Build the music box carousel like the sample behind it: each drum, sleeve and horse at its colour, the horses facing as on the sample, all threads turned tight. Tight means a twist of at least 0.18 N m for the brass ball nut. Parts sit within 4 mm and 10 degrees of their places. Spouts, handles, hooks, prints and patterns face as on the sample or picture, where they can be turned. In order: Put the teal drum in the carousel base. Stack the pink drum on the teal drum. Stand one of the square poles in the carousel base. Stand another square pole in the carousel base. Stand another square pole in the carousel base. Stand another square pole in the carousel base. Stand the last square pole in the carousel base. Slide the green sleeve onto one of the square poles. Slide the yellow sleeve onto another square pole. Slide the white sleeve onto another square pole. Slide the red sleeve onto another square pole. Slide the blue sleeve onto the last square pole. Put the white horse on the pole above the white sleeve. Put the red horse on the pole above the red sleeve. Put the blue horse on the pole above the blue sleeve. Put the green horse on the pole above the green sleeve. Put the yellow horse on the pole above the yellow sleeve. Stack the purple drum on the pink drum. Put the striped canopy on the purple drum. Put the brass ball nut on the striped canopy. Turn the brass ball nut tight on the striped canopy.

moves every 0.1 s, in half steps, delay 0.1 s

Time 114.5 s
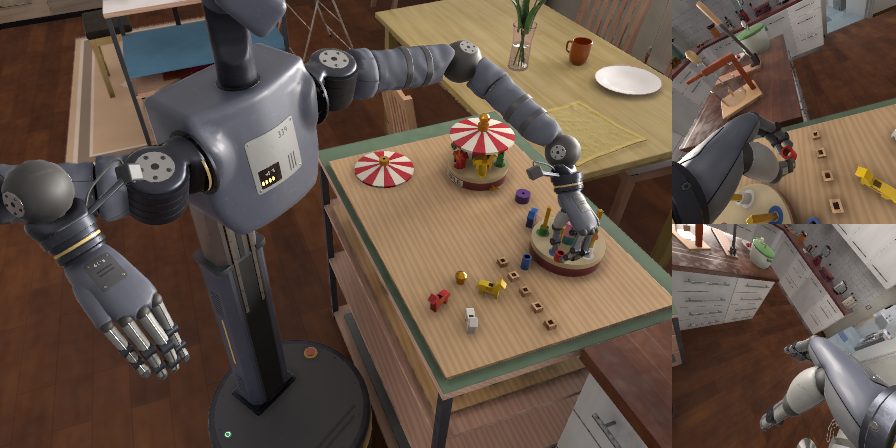C542 R432643359500600500577500436096t515488623i521606624m504606625r487607622l472604602e342618402 L614721469478597486445500584013t515467624i524438625m506440625r490458557l478458551e564648552

L562442565500476500500r499498499
L566448568500476500500
L566454568500474500500e492480517
L567462570500472500500
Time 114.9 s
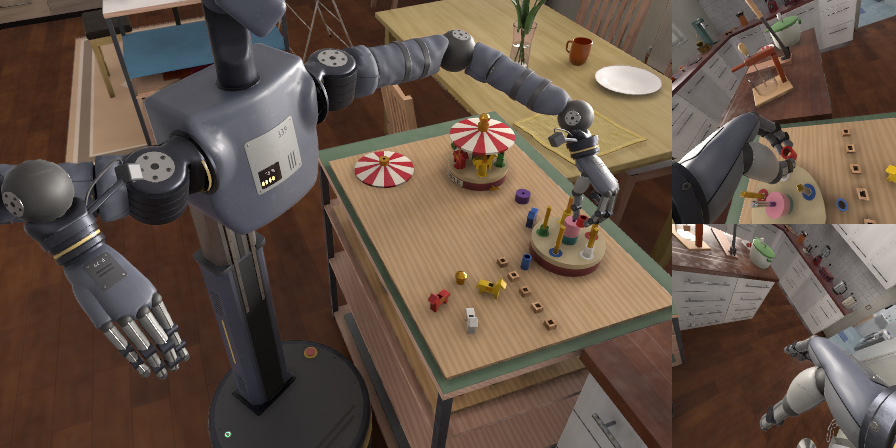C542 R432643359500600500577500436096t515488623i521606624m504606625r487607622l472604602e342618402 L628709483481597482431500572013t515467624i524438625m506440625r490457555l478458551e561644558

L568472573500470500500
L563500571502466500500
L557524562502464500500
L541548543500468498500
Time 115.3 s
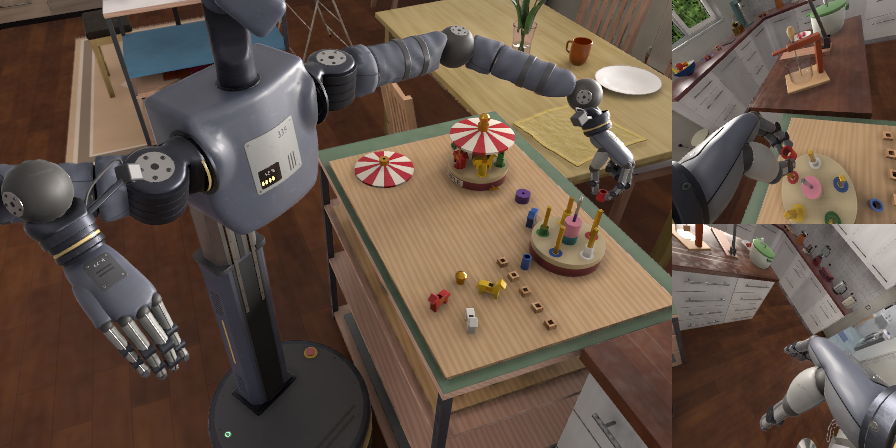C542 R432643359500600500577500436096t515488623i521606624m504606625r487607622l472604602e342618402 L644707500486596478414499551013t515467624i524438625m506440625r490457555l478458551e561643558

L525560525500474498500
L510554511500482500500
L503536503500490500500
L500518500
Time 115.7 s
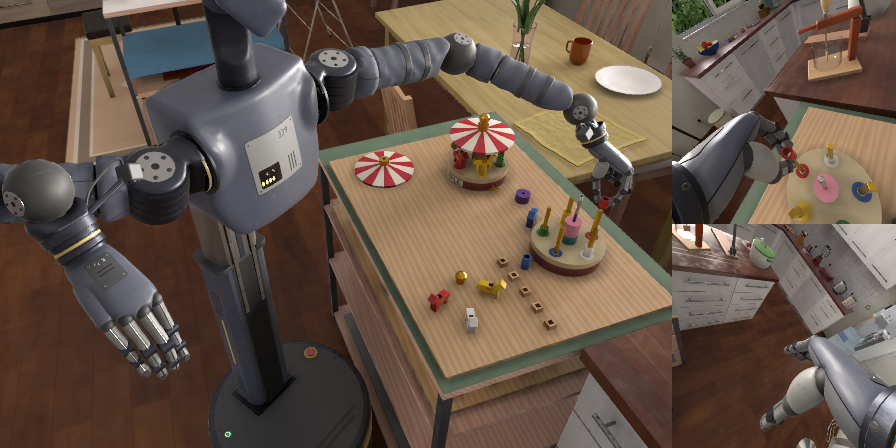C542 R432643359500600500577500436096t515488623i521606624m504606625r487607622l472604602e342618402 L648717504490596476407500538013t515467624i524438625m506440625r490457555l478458551e562646557

hold
hold
hold
L498502501502500499500
L498504501505500495500
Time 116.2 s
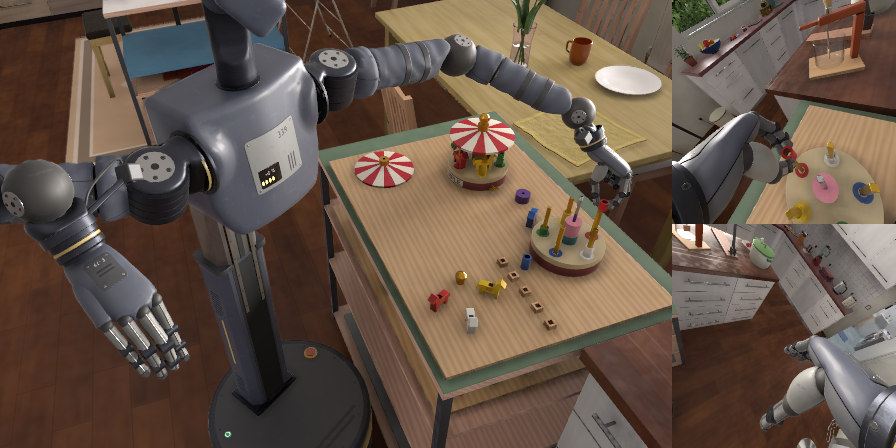C542 R432643359500600500577500436096t515488623i521606624m504606625r487607622l472604602e342618402 L648718504490596476407500537013t515467624i524438625m506440625r490457555l478458551e562647557

L498504501505500495500e500486502
L498504501505500495500e500490502
L498506501505500497500
L500510502
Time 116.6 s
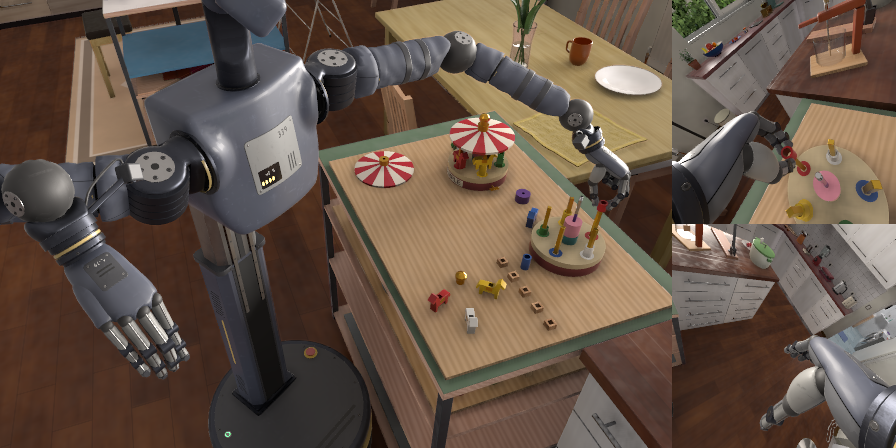C542 R432643359500600500577500436096t515488623i521606624m504606625r487607622l472604602e342618402 L647719504493598479407502537013t515467624i524438625m506440625r490457555l478458551e562645557

L500510500
L500508500
L500506500i498507498m501504499
L500502500
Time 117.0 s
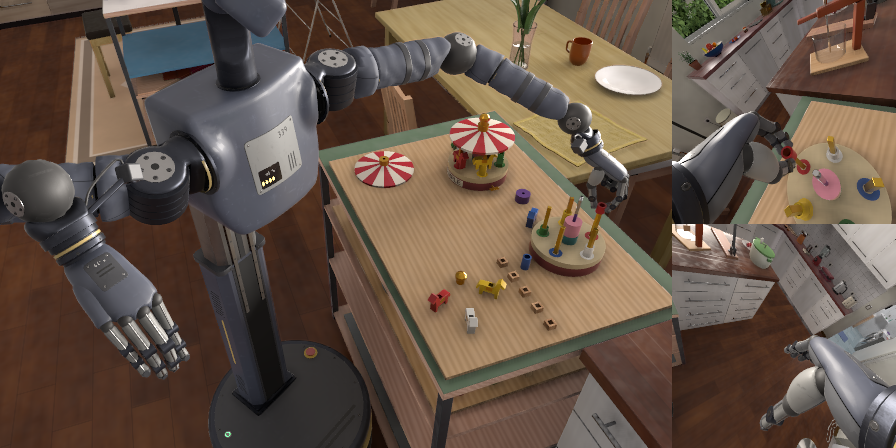C542 R432643359500600500577500436096t515488623i521606624m504606625r487607622l472604602e342618402 L647721504494598481407501537013t515467624i524438625m506440625r490457555l478458551e562646557

hold
hold
L500516500
L500536500
